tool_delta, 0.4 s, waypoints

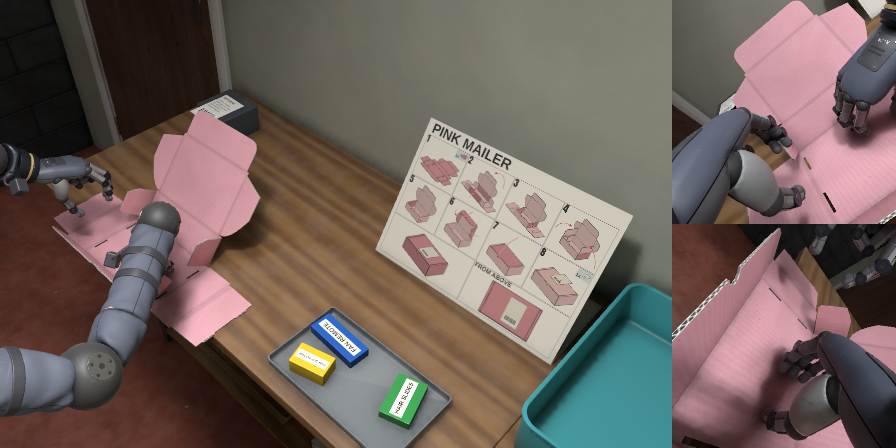R -364 952 944, 15 98 16, -67 -2 74, 45, tips 15 17 125, 21 77 125, 4 77 125, -12 78 122, -27 80 109. L -502 862 1017, 24 97 9, -77 24 -59, 47, tips 15 -16 125, 24 -77 126, 6 -78 125, -10 -40 66, -22 -39 60. Base. Camera 1750, 0 67 74, 100 0 0

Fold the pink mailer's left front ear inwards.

R503498512501501500504t503499501i500505500m499500500r500500500 L469566498512492503499t500500500i499500500m500500500r500500500l500500500 B500500500
